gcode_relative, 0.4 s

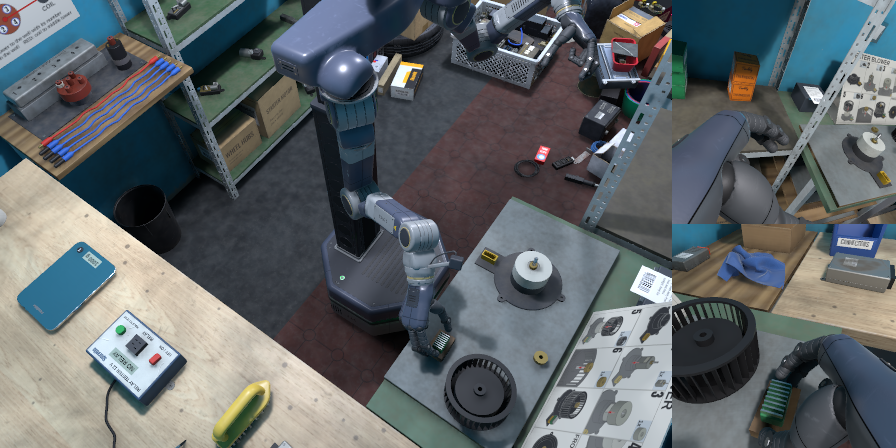R 470 -462 954, 57 -1 -82, -2 -100 0, 51, tips 15 14 124, 24 80 125, 6 79 125, -10 40 66, -21 39 60. L 403 247 1157, -2 -82 -57, -100 2 1, 80, tips 15 1 125, 24 -94 125, 6 -94 125, -10 -40 66, -21 -39 59. Base. Camera 635 -886 2060, -40 41 -82, 80 59 -10

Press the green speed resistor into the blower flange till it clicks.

T1 G91 G1 X1.3 Y-2.1 Z-1.4 A0.0 B0.0 C0.0 S21.9
T1 M100 (thumb) -0.3 14.3 0.2
T1 M100 (index) 0.7 -14.8 -0.5
T1 M100 (middle) 0.0 -2.2 -0.3
